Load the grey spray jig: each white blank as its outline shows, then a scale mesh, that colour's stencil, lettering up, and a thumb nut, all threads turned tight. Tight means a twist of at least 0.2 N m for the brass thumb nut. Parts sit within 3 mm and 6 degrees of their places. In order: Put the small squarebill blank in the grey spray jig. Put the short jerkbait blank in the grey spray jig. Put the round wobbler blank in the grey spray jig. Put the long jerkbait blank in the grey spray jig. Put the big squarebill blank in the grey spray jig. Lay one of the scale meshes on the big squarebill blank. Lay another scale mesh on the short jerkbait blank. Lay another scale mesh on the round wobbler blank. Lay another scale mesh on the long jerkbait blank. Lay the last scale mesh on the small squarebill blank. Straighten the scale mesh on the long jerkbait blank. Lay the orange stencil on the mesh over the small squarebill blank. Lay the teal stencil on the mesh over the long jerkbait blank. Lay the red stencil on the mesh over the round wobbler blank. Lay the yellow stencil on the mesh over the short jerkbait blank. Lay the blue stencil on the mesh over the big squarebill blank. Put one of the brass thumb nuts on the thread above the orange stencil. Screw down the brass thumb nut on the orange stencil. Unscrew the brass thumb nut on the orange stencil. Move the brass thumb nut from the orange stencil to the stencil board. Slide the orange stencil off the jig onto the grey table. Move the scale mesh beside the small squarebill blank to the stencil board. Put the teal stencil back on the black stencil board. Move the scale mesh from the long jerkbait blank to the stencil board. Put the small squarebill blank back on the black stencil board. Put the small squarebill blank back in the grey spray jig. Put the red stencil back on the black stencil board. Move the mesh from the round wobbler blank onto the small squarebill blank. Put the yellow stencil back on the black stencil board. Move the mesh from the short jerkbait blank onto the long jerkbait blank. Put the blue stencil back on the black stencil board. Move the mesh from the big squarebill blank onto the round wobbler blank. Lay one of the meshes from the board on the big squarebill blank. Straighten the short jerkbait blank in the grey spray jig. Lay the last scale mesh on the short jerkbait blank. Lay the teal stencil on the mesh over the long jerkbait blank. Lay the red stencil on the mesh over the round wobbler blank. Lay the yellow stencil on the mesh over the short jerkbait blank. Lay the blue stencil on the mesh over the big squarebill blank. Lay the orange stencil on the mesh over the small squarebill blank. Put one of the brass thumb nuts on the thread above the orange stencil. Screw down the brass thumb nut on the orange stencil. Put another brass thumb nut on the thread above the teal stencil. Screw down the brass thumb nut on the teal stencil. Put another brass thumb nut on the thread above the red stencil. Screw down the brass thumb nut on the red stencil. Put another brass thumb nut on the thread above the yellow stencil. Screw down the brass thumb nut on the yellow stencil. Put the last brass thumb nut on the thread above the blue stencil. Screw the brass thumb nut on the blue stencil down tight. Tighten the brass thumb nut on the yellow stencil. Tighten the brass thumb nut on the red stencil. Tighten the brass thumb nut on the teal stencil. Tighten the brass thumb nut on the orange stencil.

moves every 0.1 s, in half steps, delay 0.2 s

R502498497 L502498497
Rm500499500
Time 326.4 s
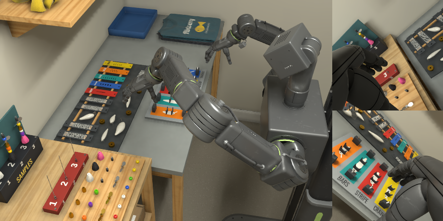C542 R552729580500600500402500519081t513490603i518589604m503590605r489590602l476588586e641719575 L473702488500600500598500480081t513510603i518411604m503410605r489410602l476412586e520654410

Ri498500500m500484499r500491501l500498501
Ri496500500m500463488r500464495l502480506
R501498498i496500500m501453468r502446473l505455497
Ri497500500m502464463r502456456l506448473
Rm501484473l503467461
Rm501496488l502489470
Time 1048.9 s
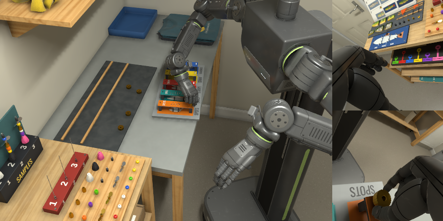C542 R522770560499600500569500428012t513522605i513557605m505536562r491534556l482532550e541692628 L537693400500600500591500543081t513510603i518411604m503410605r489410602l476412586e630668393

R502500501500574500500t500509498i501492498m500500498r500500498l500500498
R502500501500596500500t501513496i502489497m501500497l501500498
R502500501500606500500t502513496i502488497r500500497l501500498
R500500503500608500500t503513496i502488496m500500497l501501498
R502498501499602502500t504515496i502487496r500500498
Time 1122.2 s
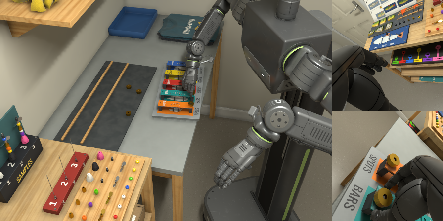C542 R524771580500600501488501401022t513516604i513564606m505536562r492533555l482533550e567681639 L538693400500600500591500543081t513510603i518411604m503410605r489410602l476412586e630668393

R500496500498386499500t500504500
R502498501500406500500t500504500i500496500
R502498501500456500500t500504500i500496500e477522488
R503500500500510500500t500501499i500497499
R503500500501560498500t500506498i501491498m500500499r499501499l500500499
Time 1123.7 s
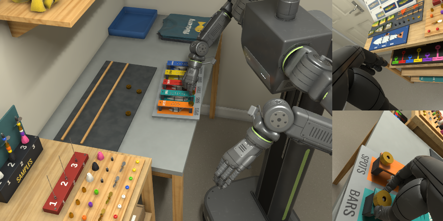C542 R525771580501600499441500419010t512523604i513554605m505536555r492534550l482533545e594692632 L537693400500600500591500542081t513510603i518411604m503410605r489410602l476412586e630668392

R499500502502618501500
R500500500500618500500e585592297
R500500500501616498500e546568326
R499500502501602498500t503513496m500501499r499501499l500501499e518548367
R499500502500586500500e503536398
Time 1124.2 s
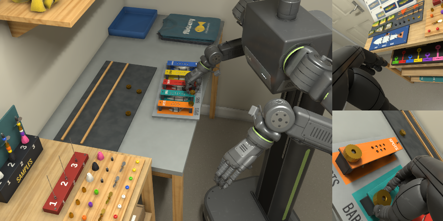C542 R525771580500600499400500492010t512523604i513555605m505537553r492534548l482534543e620715593 L538693399500600500591500543081t513510603i518411604m503410605r489410602l476412586e630668392

R499498502502558501500
hold
hold
Rt502509498i501491498r500501500
Rt502505499i501495499m500500501
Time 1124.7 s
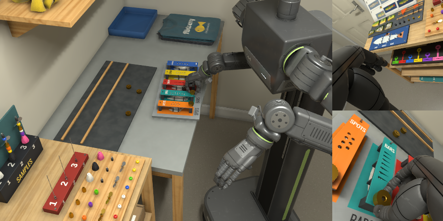C542 R524770580500600500408500539011t513523604i513554605m505538552r491535547l482535543e621720579 L538693399500600500591500543081t513510603i518411604m503410605r489410602l476412586e630668393

Rm500499501l500500501
Rm500499502r500500501l500499501
Rt501505499i500496499e498500509
R499500502497500500500t500502500i500498500m500501500l501500500
R499500502497498500500t500499500i500501500m500501499r500500499l500501499e499494529
R499500502499476502500t500499500i500501500e497480565
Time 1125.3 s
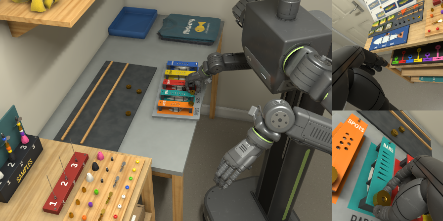C542 R524770580500600500408500539012t512522604i513555605m505537554r491536548l482535543e620720580 L538693400500600500591500543081t513510603i518411604m503410605r489410602l476412586e630668393

R499500502500450500500t500498500i500502500
R500502503503418500500t500498500i500503500
R500502503500392500500t500495500i500506500m500500501r500500501l500500501
R500500503500376500500t500494500i500506500m500499504r500500503l501498502
R502500501498372499500t500496500m500500505r500499503l501499503
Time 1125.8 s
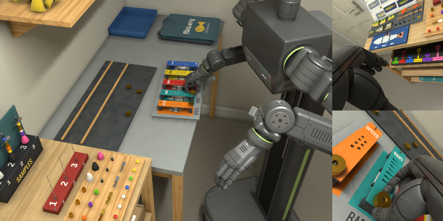C542 R524770580500600501400500499018t512518605i513559606m505538553r492536547l481536543e616711605 L538693399500600500591500542081t513510603i518411604m503410605r489410602l476412586e630668393

R500500500498384499500t500499500m500500505r500498506l501498504
R501500498498396499500m500500505r500499504e312366615
R501500498498406499500m500499504r500500503l500500501e349406563
R501498498500408500500m500499503r500500502l500500501e376438530
R499498502500406500500l500500501e409470513
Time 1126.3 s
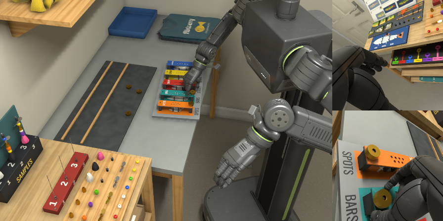C542 R525771580500600500435500424023t512515605i513563606m505537561r492534553l482533547e582682638 L537693400500600500591500542081t513510603i518411604m503410605r489410602l476412586e630668393

R500498500499398502500e437502501
R500496497497386500500r500500501l500500501
R501496496496376499500t500505500i500494500l501500502
R500494497496372499500
R500496500498376499500t500505500i500494500
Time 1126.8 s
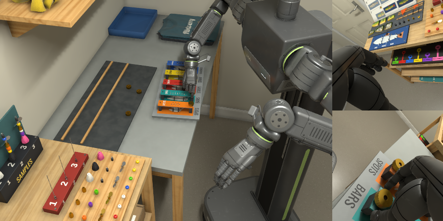C542 R525771580500600501506501400021t512516605i513562606m505536562r492534555l482533549e565681639 L538693400500600500591500543081t513510603i518411604m503410605r489410602l476412586e630668393

R500496500498392499500t500505500i500495500
R503498500500424500500t500504500
R503498500501476498500t500502499i500496499e486512492
R503500500501526498500t500507498i501490497m500500499r500500499l500500499
R502500501500566500500t501510497i502488496m500500497r500500497l500500498
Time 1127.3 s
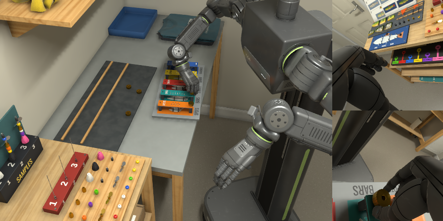C542 R524770579500600499567500426013t513521605i513557606m505536562r492534555l483533550e556690635 L537693400500600500591500542081t513510603i518411604m503410605r489410602l476412586e630668392

R502500501500588500500t502511498
R502498501500598500500t503512497i502488497m500500497l500500498
R502498501500602500500t504514496i502487496m500500497r500500498l500500498e513430519
R503500500500602500500r500500498e551468515
R503500500500602500500i502486495m500500497r500500498l501501498e593508509
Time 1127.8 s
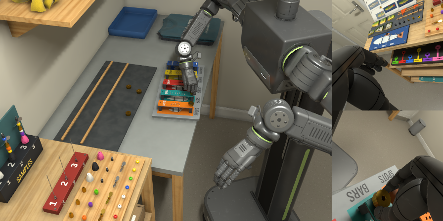C542 R524771579500600500514500401011t511522604i513555605m505537558r492534552l482533547e558677639 L537693400500600500591500543081t513510603i518411604m503410605r489410602l476412586e630668393

R504498501499604502500r500500498e645552492
R503498502499604502500e681586467
R502498501499606502500t506514496i501488496m500500498r500500498l500500498
R502498501499606502500
R502498501502606501500
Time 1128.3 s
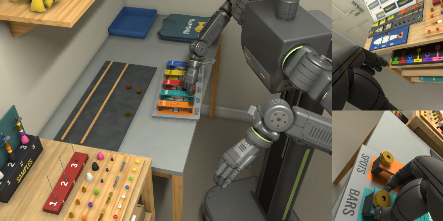C542 R524771580501600500443500418011t510522604i513554605m505537555r492534550l483534545e587688636 L537693400500600500591500542081t513510603i518411604m503410605r489410602l476412586e630668393

R500498500502606501500m500501499r500501499l500501499
R500498500500606500500
R501500498500606500500e583588316
R501500498500606500500e550564341
R500498500500600500500r499501499e524548373
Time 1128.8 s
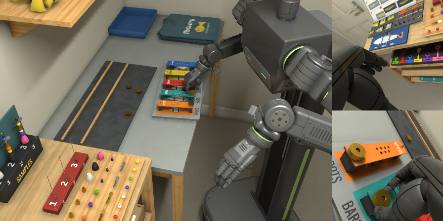C542 R524771580500600499402500480011t512522604i513554605m505538553r492535548l482535543e617712602 L538693400500600500591500543081t513510603i518411604m503410605r489410602l476412586e630668392

R499498502502588501500e507536403
R500498503502568501500t502508498i501492498e497526436
R500498503499542502500t500501500i500499500r501499500e496512472
R499498502499510502500t500499500i500501500r501499501
R499498502500474500500t500498500i500501500e492476571
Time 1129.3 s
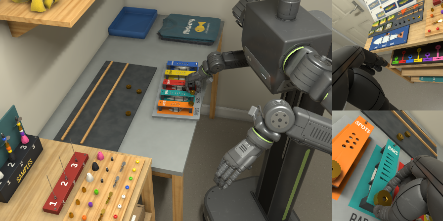C542 R524771580500600499407500536012t513522604i513555605m505538553r491535547l482535543e620719584 L538693400500600500591500543081t513510603i518411604m503410605r489410602l476412586e630668393

R500500503503440500500t500498500i500502500
R500500503502406501500t500498500i500502500
R500500503500386500500t500495500i500505500m500499503r500500502l500499502
R500500503498374499500t500495500i500505500m500499506l501498503
R500500500498376499500t500497500i500504500m500499506r499500504l500499504
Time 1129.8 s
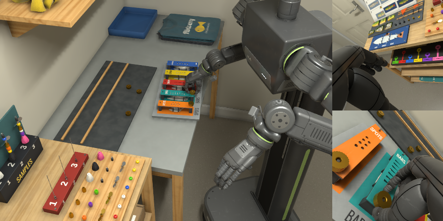C542 R524771580499600501400500491017t513518604i512558605m505537553r492534548l482535543e614707611 L538693400500600500591500542081t513510603i518411604m503410605r489410602l476412586e630668393

R500500500498388499500m500500505l500499503e301350642
R501500498498400499500i500501500m500500504e337390584
R501498498498408499500i500501500r500500502l500500501e370428541
R498498499500408500500l500500501e395452522
R499498502499404502500r500500502l500500501e424486506
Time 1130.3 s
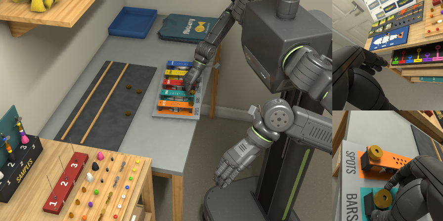C542 R525771580501600500439501421022t512515604i512563605m505536561r491534553l482533548e579681639 L537693400500600500591500542081t513510603i518411604m503410605r489410602l476412586e630668393

R498498499497394500500r500500502l500500501e446518495
R501496496496382499500i500499500l501500502
R502494494496374499500t500504500i500495500
R502494497497370500500
R500496500498380499500i500495500
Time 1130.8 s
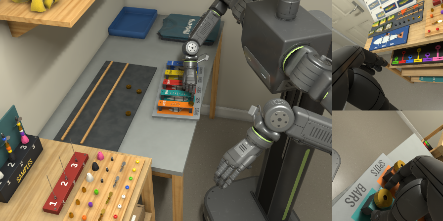C542 R525771579500600500514500401021t513516604i512562605m505536562r492534555l482533550e564682638 L538693400500600500591500543081t513510603i518411604m503410605r489410602l476412586e630668393

R500498500498398499500t500503500i500495500
R502498501500444500500t500503500i500495500
R503498500500496500500e490496500
R503500500501546498500t500503501i500500499
R502500501501578498500t500499500i500498499
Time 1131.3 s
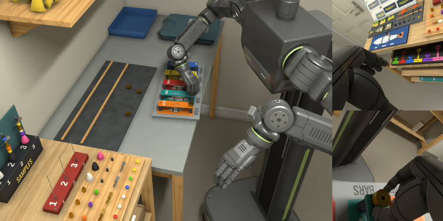C542 R524771579500600499566500425013t513521604i512556606m505536562r492534555l482533550e557690635 L537693400500600500591500543081t513510603i518411604m503410605r489410602l476412586e630668393

R502500501500594500500t501506499i501493498r500500499l500500499
R502500501500600500500t501511497i502487497m500500497r500500497l500500498
R500500500500602500500t501514496i502484496e530448517
R500500500500602500500i502485496l500500498e566484511
R500500500499602502500t502513497m500500497r500500498l501500498e612524503
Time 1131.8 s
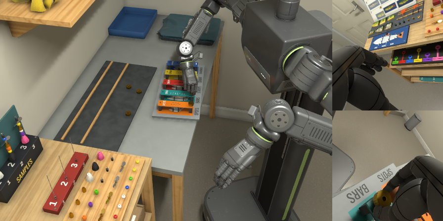C542 R525771579501600500508500400010t512522604i513554605m505536560r492534553l482533548e559677639 L537693400500600500591500543081t513510603i518411604m503410605r489410602l476412586e630668392

R500498503499602502500r500500498e666570480
R500498503499604502500m500500497r500500498l500500498e696606446
R499500504502604501500t503514496m500500497r500500498l500500498
R499500502502604501500t503512497i502487496r500500498
R499500502502604501500t503511497i502488496m500500498r500500498l500501498
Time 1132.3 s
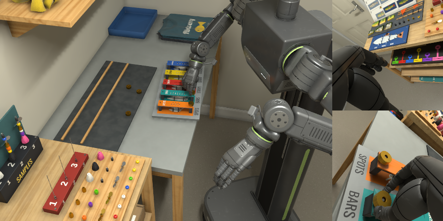C542 R524771579501600499438500422010t512522604i513554605m506536556r492534550l482533546e592691634 L537693400500600500591500543081t513510603i518411604m503410605r489410602l476412586e630668393

R499500502502604501500t502510497m500501498r500501498e636618307
R500500503500604500500t502510498i502489497e602600304
R502500501501604498500l500501499e565576327
R502500501501604498500t502513497i502487496r500501499e534554359
R499500502500594500500t503512497e513540391
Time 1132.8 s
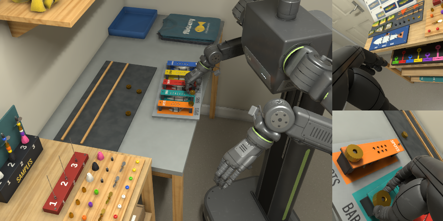C542 R524771580500600499401500487011t512522604i513554605m506537553r492535548l482534544e619714598 L538693399500600500590500543081t513510603i518411604m503410605r489410602l476412586e630668393

R499500502500580500500t503510497i501488496e500532418
R499500502502554501500t503509498r499501499e496522448
Rt504509498i501490497
Rt504511498i501490497
R502500501t505512497i501489497
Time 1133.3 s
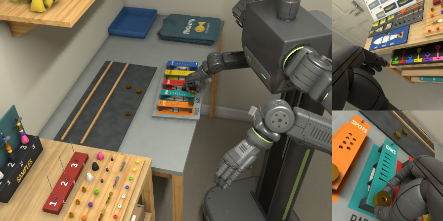C542 R524771580500600500407500538011t511522604i513553605m506537553r491536547l482535543e620720582 L538693399500600500591500543081t513510603i518411604m503410605r489410602l476412586e630668393

hold
Rt505511497
Rt503507499i501493498
R500500503497502500500t501501500i501498500e499498512
Rt500499500i500501500e499496519
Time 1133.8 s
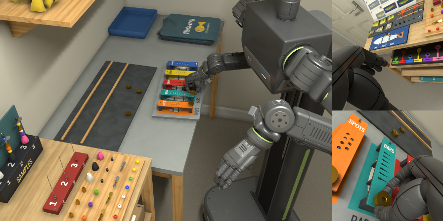C542 R524771580500600500408500539011t511522604i513554605m506537553r491536547l482535543e620720581 L538693400500600500591500543081t513510603i518411604m503410605r489410602l476412586e630668393

Rt500499500i500501500
Rt500498500i499502500
Rt500497500i500502500
Rt501494500i500508500m500499502r500500501l500500501
Ri500508500m500500505r501497503l500500503
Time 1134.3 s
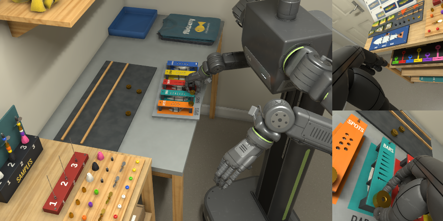C542 R524771580500600499408500539015t511519604i513556606m506537553r491536547l482535543e620719584 L538693400500600500591500543081t513510603i518411604m503410605r489410602l476412586e630668393

Rm500499507r500499504l501498504
Rt501498500r500498504l500499503
Rt501500500i500499500m500500504r500500505l501498503
R499490502t501499500i500501500m500500503e499496514
R499478502l501499502e495490534
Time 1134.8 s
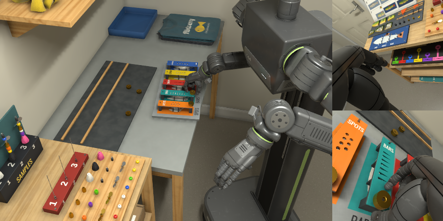C542 R524771580500600499408500539024t512514604i513564606m506536560r492534552l482534547e620719584 L538693400500600500591500543081t513510603i518411604m503410605r489410602l476412586e630668393

R487466498500498500500r500500502e481496550
R470462493l500500501e460508558
R435468484500494500500e424534546
R400480474500492500500l500500501e391562514
R372490465500488500500e364574492
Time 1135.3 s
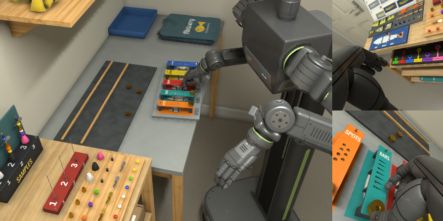C542 R520764578499600499408500538025t513514604i513565606m506536562r492534555l482532549e614720593 L538693400500600500591500543081t513510603i518411604m503410605r489410602l476412586e630668393

R356496459500486500500e347570485
R350496457500484500500
R349496456500482500500
R348496458500482500500
R349498459499482502500
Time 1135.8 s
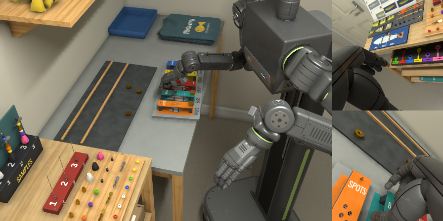C542 R490763569500600500404500529025t513514604i513565606m506536562r492534556l482532550e582734590 L537693400500600500591500543081t513510603i518411604m503410605r489410602l476412586e630668393

R350502457499484502500
R352508458499484502500
R370524461499486502500
R396540469500490503500
R433548480500494503500
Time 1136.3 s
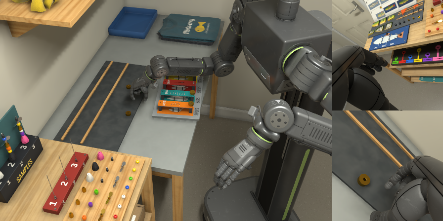C542 R458765560501600500401501517025t513514604i513565606m506536562r492534556l482532550e551734582 L537693400500600500591500543081t513510603i518411604m503410605r489410602l476412586e630668393

R467548491
R490536497499498502500
hold
hold
hold
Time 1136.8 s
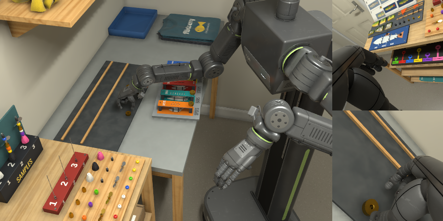C542 R449773557501600500401501514025t513514604i513565606m506536562r492534556l482532550e544732578 L538693400500600500591500543081t513510603i518411604m503410605r489410602l476412586e630668393

hold
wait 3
R504498501
hold
hold
hold
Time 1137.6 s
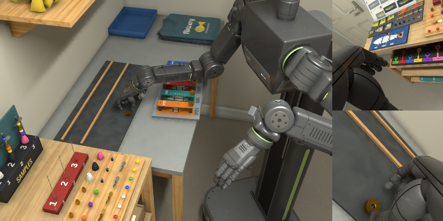C542 R450774557500600500401500514025t513514604i513565606m506536562r492534556l482532550e544732578 L537693400500600500591500543081t513510603i518411604m503410605r489410602l476412586e630668393

R504502505
R504508508
R504514508
R504520505
R503526502
R502528501
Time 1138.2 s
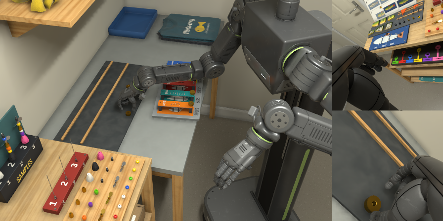C542 R450776558500600500401500514025t513514604i513565606m506536562r492534556l482532550e545732578 L537693400500600500591500543081t513510603i518411604m503410605r489410602l476412586e630668393

R502526501
R500520503t500503500i500496500
R500512503499500502500t500505500i500494500
Ri500494500
R503502502497500500500t500504500i500494500
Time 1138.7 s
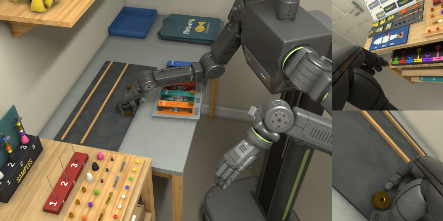C542 R450781558500600500401500514021t513516604i513562606m506536562r492534556l482532550e545733577 L537693400500600500591500543081t513510603i518411604m503410605r489410602l476412586e630668393

Rt500504500i500494500
Rt500504500i500493500
Rt500504500i500493500
Rt500501500i500496499
Rt500506499i501493498m500500499r500500499l500500499
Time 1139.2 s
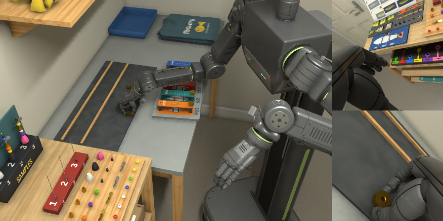C542 R450781558500600498401500514013t513520605i513555606m506536562r492534556l482532550e545733578 L537693400500600500591500543081t513510603i518411604m503410605r489410602l476412586e630668393

Rt501511497i502490496m500500497r500500497l501500498
Rt501514496i502488496
R500490503m500500497l501500498
R502476501t501513497i502487496m500500497r500500498l501500498
R506458505500492500500r500500498
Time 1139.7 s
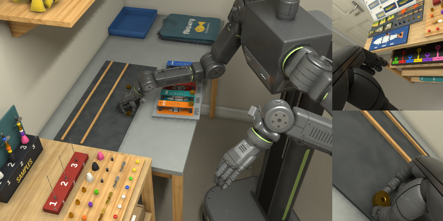C542 R450781558500600498401500514011t513521604i513553605m506536559r492534553l483532548e545733578 L537693400500600500591500543081t513510603i518411604m503410605r489410602l476412586e630668393

R516440509500480500500m500500497r500500498l500500498
R533434519500464500500
R553438529500448500500m500500497r500500498l500500498e535480598
R570448536500438500500
R579462541500432500500
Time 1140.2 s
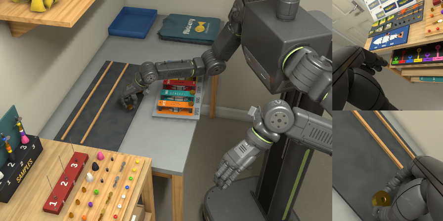C542 R455770560500600499400500496011t513521604i513553605m506537555r492534550l483533545e549731587 L537693399500600500591500542081t513510603i518411604m503410605r489410602l476412586e630668393

R579472541500430500500t500513497m500501499r500501498l500501499
R578480540498428499500
R575488540498426499500
R575492540498426499500
R573494539498426499500
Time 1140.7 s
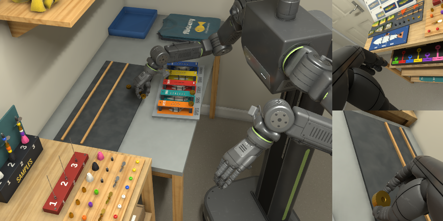C542 R471764569500600500415500448012t513521604i513553605m506537553r492534548l482533544e558721612 L537693400500600500591500543081t513510603i518411604m503410605r489410602l476412586e630668393

R572494538498426499500t501513497m500500499r499501499l500501499e518440563
R572496538500424500500e514448548
R570498536500424500500
R570498536498424499500
R569498538498426499500
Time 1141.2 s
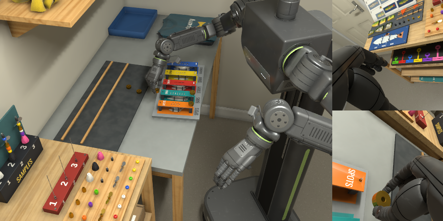C542 R486763577500600501455501411012t513521604i513553605m506537553r491535547l482534543e562708625 L537693400500600500591500542081t513510603i518411604m503410605r489410602l476412586e630668393

R570500539498426499500
R573500539500426500500e494446532
R576500538500426500500e483426540
R576500541500426500500e478414541
R578498542498426499500e471408536
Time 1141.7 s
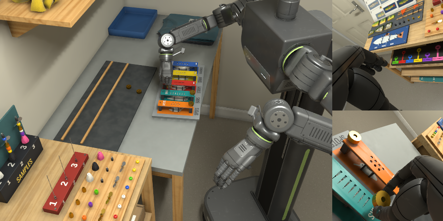C542 R501763585500600500509500400012t513521604i513553605m506537552r491535547l482534543e562698632 L537693400500600500591500543081t513510603i518411604m503410605r489410602l476412586e630668393

R581498545498428499500e473410530
R586500546500432497500e482418524
R588500545501436498500e497436518
R584500542501444498500
R573502536500456500500
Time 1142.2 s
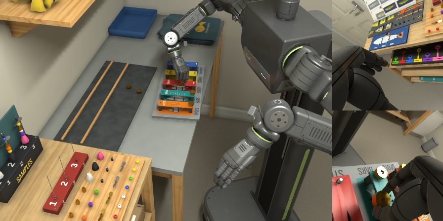C542 R518763594499600500557500418012t513521604i513553605m506537552r491535547l482534543e558680638 L537693400500600500591500543081t513510603i518411604m503410605r489410602l476412586e630668393

R551510528500470500500
R528518516
R512520507
hold
hold
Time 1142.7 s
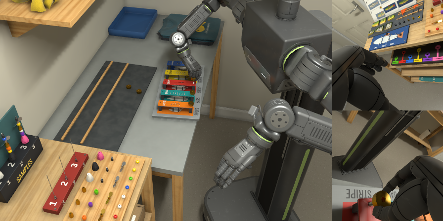C542 R528766599499600500573500432012t513521604i513553605m506537552r491535547l482534543e561678639 L538693400500600500591500543081t513510603i518411604m503410605r489410602l476412586e630668393

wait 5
R501500498
hold
hold
hold
R500502500e490494500
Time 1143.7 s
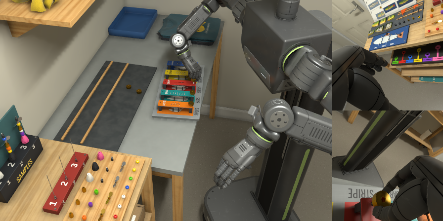C542 R528767599500600500573500432012t513521604i513553605m506537552r491535547l482534543e561679639 L537693400500600500591500543081t513510603i518411604m503410605r489410602l476412586e630668393

R499506502e488498499
R499506502
R502508501
R502508501
R503508500
R501508498e491500498
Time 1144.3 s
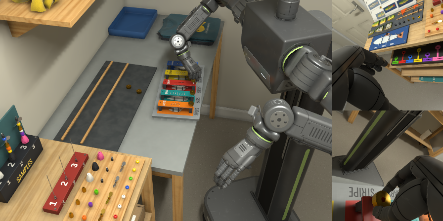C542 R527768599500600500573500432012t513521604i513553605m506537552r491535547l482534543e560679639 L537693400500600500591500543081t513510603i518411604m503410605r489410602l476412586e630668393

R503508500e488496499
hold
R502502501501502498500
R500500500500518500500
R500500500500538500500
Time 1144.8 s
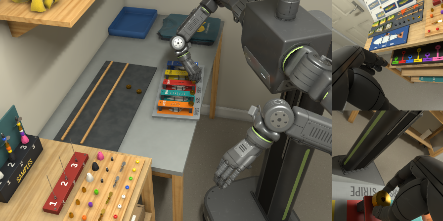C542 R528770599500600500573500431011t513522604i513553606m506537552r491535547l482534543e558678639 L537693400500600500591500543081t513510603i518411604m503410605r489410602l476412586e630668393

R500500500500562500500e569520504
R502500501500578500500e608548495
R502500501500590500500e632566483
R502500501500594500500e642578465
R502500501500596500500e638580450
